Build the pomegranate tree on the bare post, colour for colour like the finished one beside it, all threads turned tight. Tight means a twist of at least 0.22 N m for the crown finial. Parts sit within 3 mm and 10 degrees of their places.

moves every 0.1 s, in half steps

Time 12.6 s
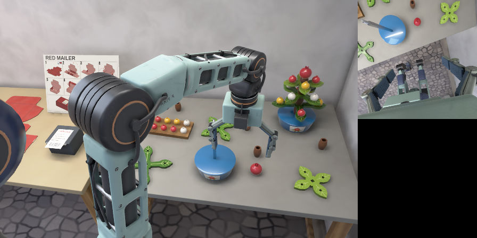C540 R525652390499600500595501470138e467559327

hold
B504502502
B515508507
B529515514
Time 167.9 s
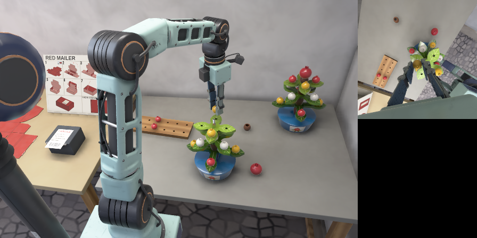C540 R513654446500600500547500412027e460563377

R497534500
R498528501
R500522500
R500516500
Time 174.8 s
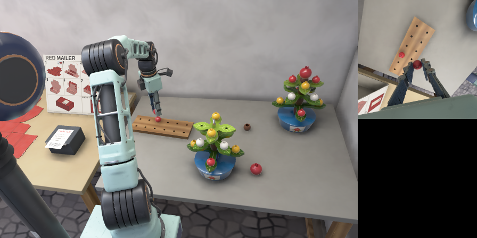C540 R454685489500600501547501412027e442581409

R557428450
R565432446
R566438445
R566444442
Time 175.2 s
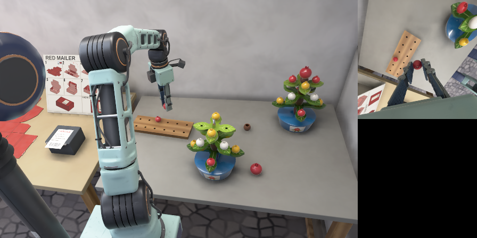C540 R467671477500600501547501412027e447572397

R568448441
R569448440
R572450440
R571452438
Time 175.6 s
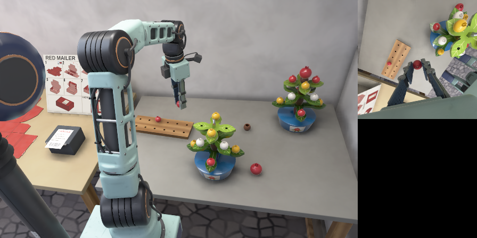C540 R481661466500600501547501412027e452565385

R572456437
R574456436
R577460436
R575464437
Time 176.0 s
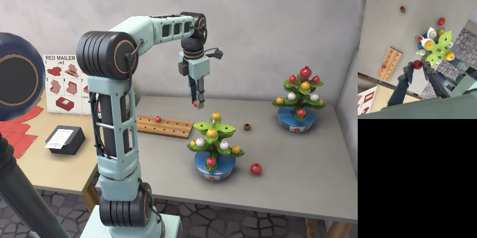C540 R499650450499600501547501412027e456562376

R574470436
R577474433
R574492436
R566508445
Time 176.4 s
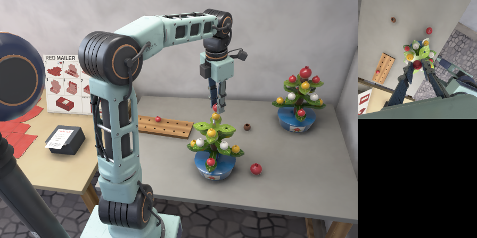C540 R515647436499600501547501412027e458561370

R545528463
R527540479
R513536491
R503522497499500498500
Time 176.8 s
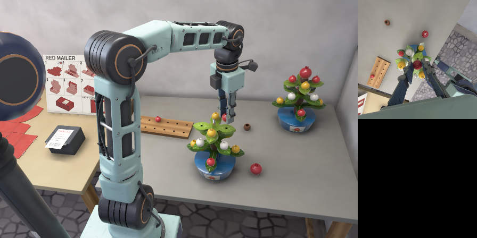C540 R521653432499600500547501412027e460561371

hold
R498502501
hold
hold
R500500500
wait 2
R500514500
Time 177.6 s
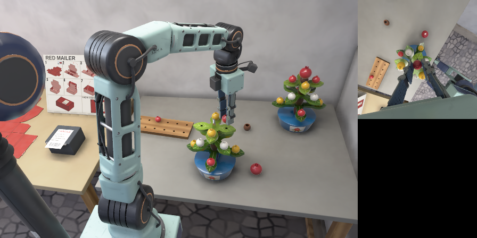C540 R520654432500600500547500412027e460561371

R501528502
R501532502
R502528499
R502520499
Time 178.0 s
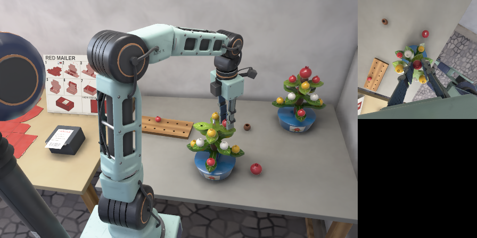C540 R521660432500600500547500412027e461562374

R500516500
hold
hold
hold
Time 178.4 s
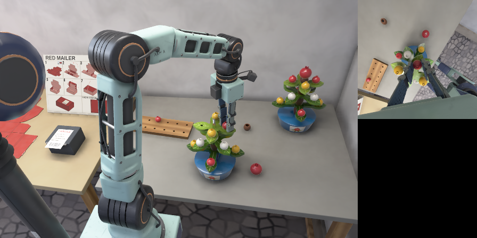C540 R521662432500600500547500412027e461562374

hold
R500502500500500500510
hold
hold
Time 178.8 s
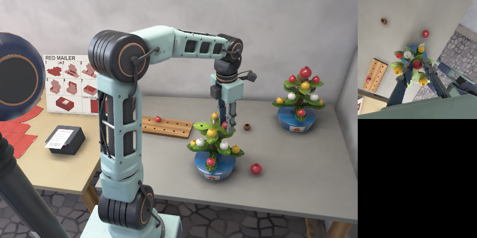C540 R521663432500600500547500412037e461562374

hold
R500496500
R500480500
R500458500
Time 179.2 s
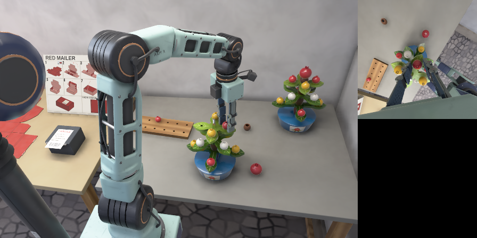C540 R521662432500600500547500412037e461562374

R497432505
R492416515
R482428534
R472454553
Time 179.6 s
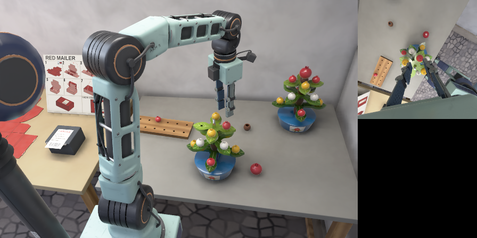C540 R519645436500600500547500412037e460561371

R462488575
R456518586
R452538592
R455550589
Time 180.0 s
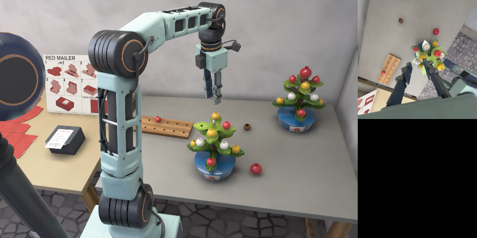C540 R510647453500600499547499412037e460564382

R453556586
R449558581
R446556576
R442554574
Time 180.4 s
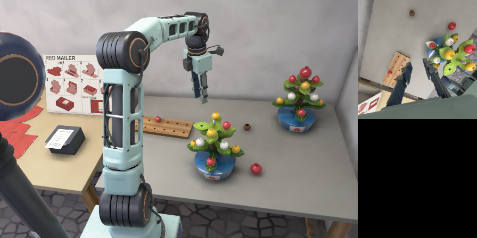C540 R499659471500600499547499412037e458571395

R440556571e479534552
R434558570e475536551
R432558565e474534546
R429556559
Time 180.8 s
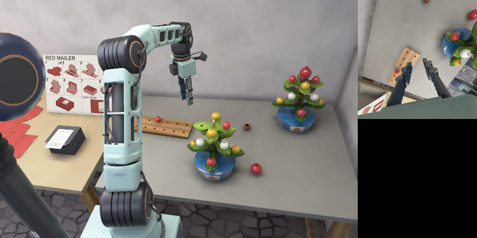C540 R485672486500600499547499412037e454579407

R424556556
R420556554
R420556551
R419558550
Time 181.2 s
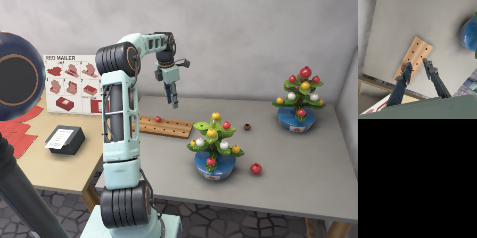C540 R468684497500600499547499412037e448587416

R420560548
R426560546
R439556537
R455552528
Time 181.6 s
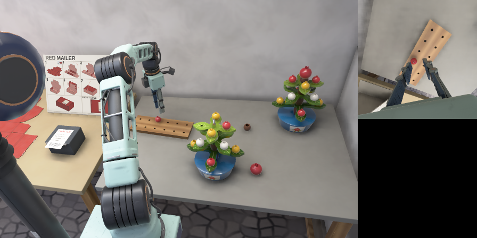C540 R452697507501600499547499412037e441599424

R475536514
R490522506
R498510501
hold
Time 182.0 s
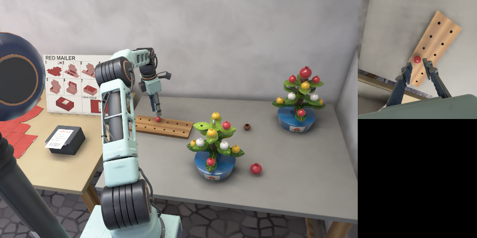C540 R449703509500600499547499412037e440603426

hold
hold
hold
hold
R500516500
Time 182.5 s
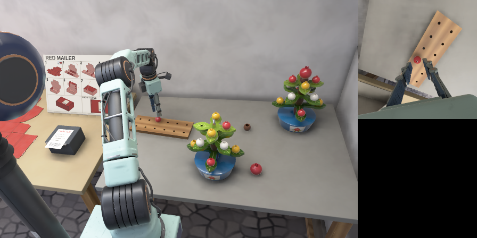C540 R449703509500600500547500412037e440602426

R498534501
R498546501
R500544500
R502534499
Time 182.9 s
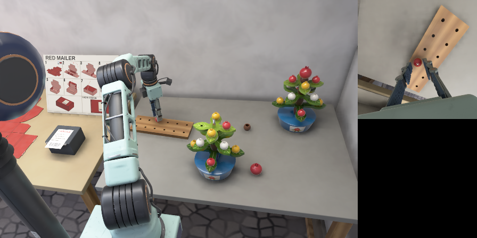C540 R449711509500600499547499412037e440606428

R500522500
hold
R500502500
R500500500501500502483
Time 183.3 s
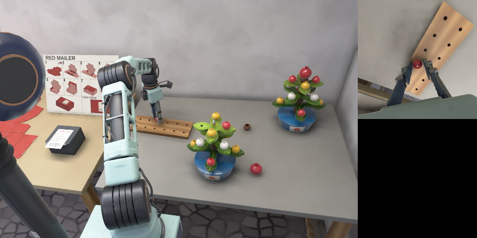C540 R449714509500600500547500412037e440607429

hold
R500500500500500500500
hold
hold
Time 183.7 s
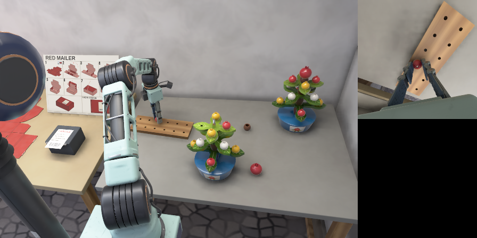C540 R449714509500600500547500412027e440607429

hold
R500496500
R500482500
R502466499
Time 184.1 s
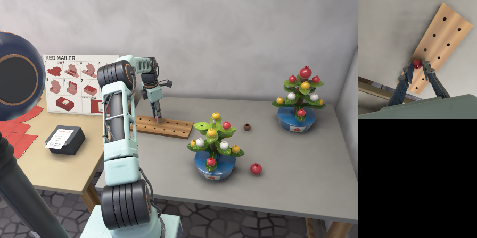C540 R449712509500600500547500412027e440606428

R508452491
R514444480
R528436459
R541432441
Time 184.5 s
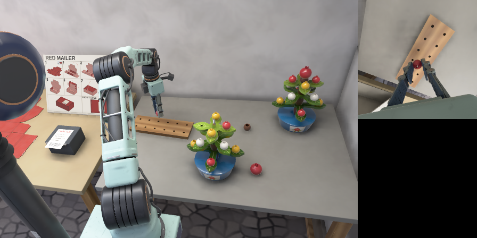C540 R453699502500600501547501412027e441597423

R549434431
R550440430
R551444427
R554444424
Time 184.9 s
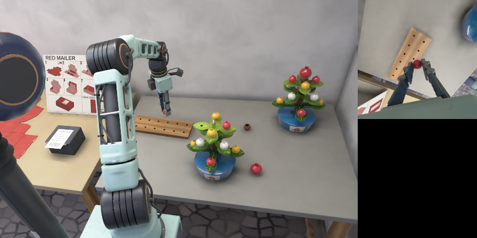C540 R464686487500600501547501412027e445581409

R554444424
R552444426
R554444424
R555444426
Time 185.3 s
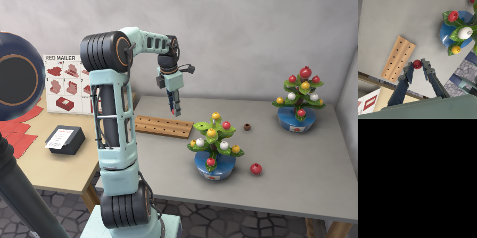C540 R474675473500600501547501412027e449570395

R552446426
R552444426
R554444424
R554446424
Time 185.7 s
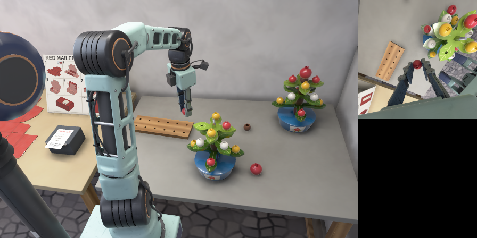C540 R487662455500600501547501412027e453563380

R553450427
R552454429
R544468438
R535484451
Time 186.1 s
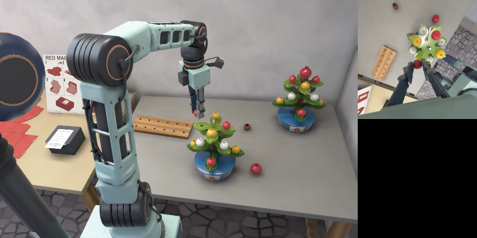C540 R497653442500600501547501412027e454560367

R519500473
R508508491
R503508500
hold
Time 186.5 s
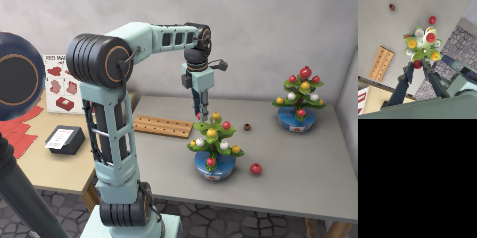C540 R499654438500600500547500412027e455559366

hold
hold
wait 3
R499516498
R499530498
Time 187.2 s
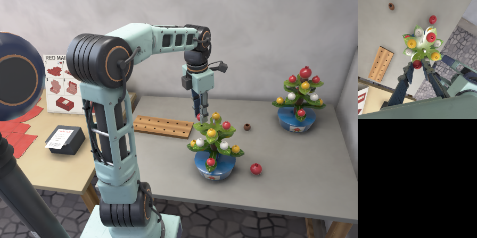C540 R499657438500600500547500412027e455559366

R499532498
R500526500
R501522502
R500516503
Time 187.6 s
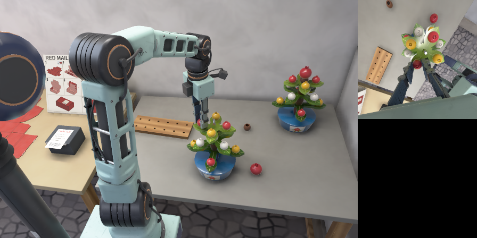C540 R499662438500600500547500412027e455560368

hold
R500504500
hold
hold
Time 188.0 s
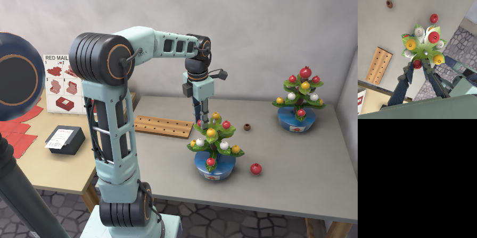C540 R499662438500600500547500412027e455560368

hold
R500502500500500500510
hold
hold
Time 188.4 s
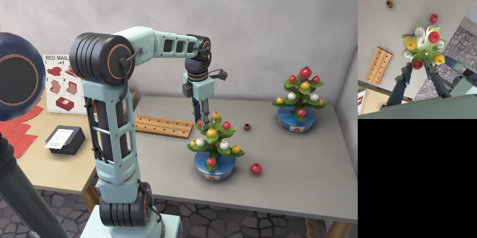C540 R499663438500600500547500412037e455560368

hold
R500488500
R499468498
R503442500
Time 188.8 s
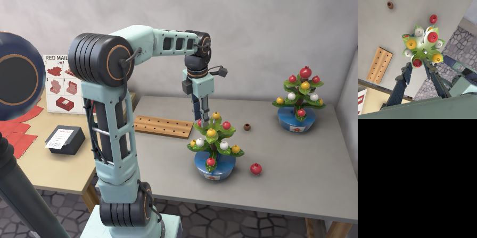C540 R499658438500600500547500412037e455560367

R510420505
R522422513
R535446520
R552484529
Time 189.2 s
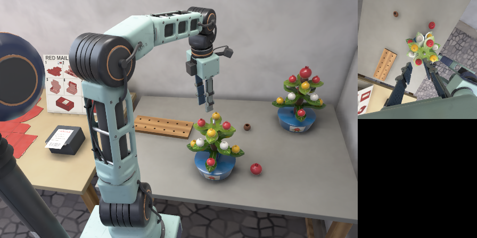C540 R505644441500600500547500412037e456560367

R570520538
R576548542
R578564544
R573570545502500499511
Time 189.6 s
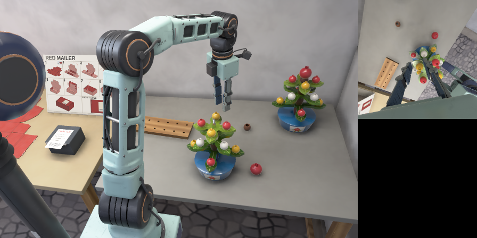C540 R521655450499600500547500412037e462566384

R570574548
R565574550e539554575
R560574554e540560574
R555576558500502497500e545564567
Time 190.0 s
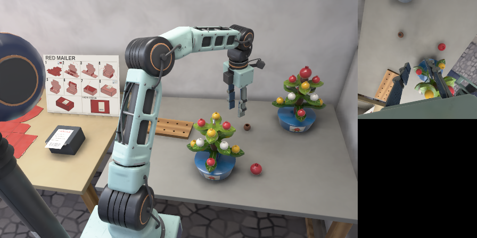C540 R535671461499600500547500412048e471578401

R551578562
R546578566
R545578570
R542576570
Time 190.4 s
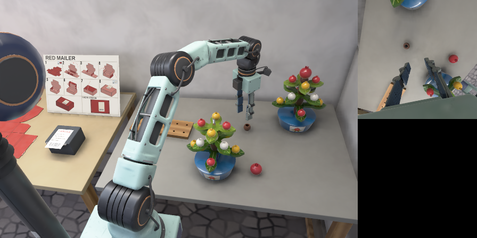C540 R545688475499600499546499411048e483595414

R537576574
R531572566
R521566548
R511550528
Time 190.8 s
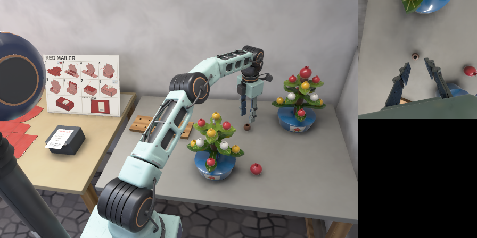C540 R551703487500600499546499411048e492617422

R505532515
R502516506
hold
hold
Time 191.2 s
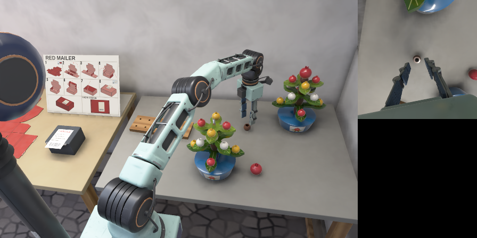C540 R551706488500600500546500411048e494620423

hold
R498500501
hold
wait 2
R501518502
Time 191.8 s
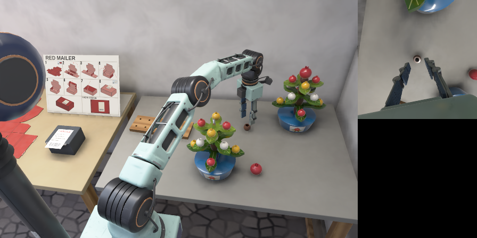C540 R551706488500600500546500411048e493620423

R501538504
R500554503
R501552502
R500540500
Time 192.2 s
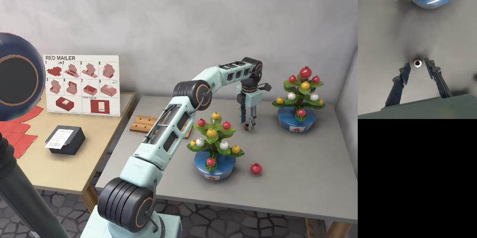C540 R551715488500600500546500411048e494625424

R500524500
R500510500
hold
hold
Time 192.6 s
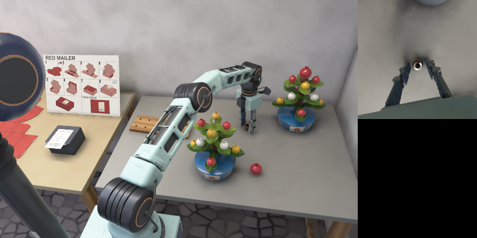C540 R551719488500600500546500411048e495627424

R500498500500500500474
hold
R500500500
hold
hold
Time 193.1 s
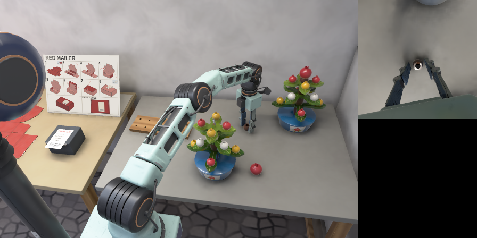C540 R551719488500600500546500411047e495627424

hold
hold
hold
R500496500500500500491
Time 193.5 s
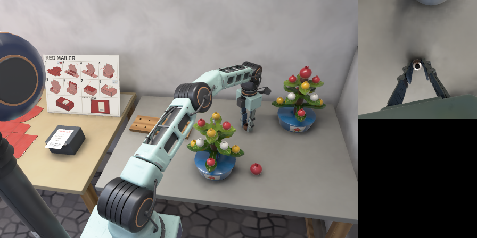C540 R551719488500600500546500411030e495627424

R500480500
R499458498
R495428494
R492404491
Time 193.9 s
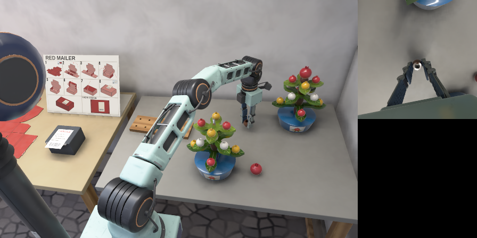C540 R551713488500600500546500411030e493621423

R487394482
R481398472
R474402464
R469406458
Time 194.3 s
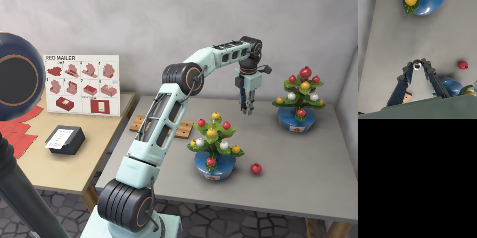C540 R547688483500600500546500411030e488604418

R462412451e451418465
R459416443
R453422437
R451426431
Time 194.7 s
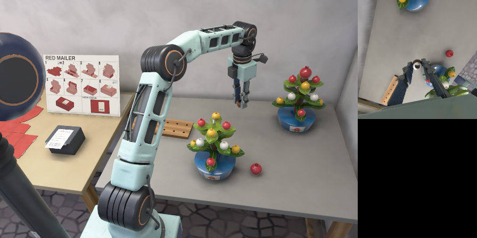C540 R539671473501600501547500411030e476585408

R448434428
R447438427
R446442425
R444446424
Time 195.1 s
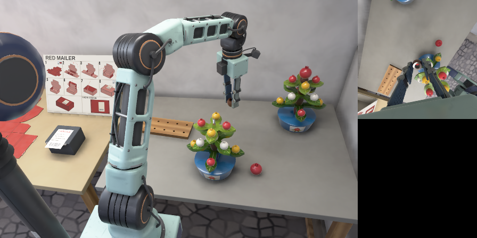C540 R527655455501600501546500411030e466570392

R443452425
R446460428
R456478437
R469496455498500501500
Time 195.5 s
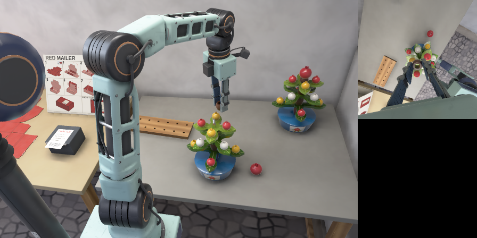C540 R515647440501600501547500411030e458561373

R483512478
R493514492
R499510498
hold
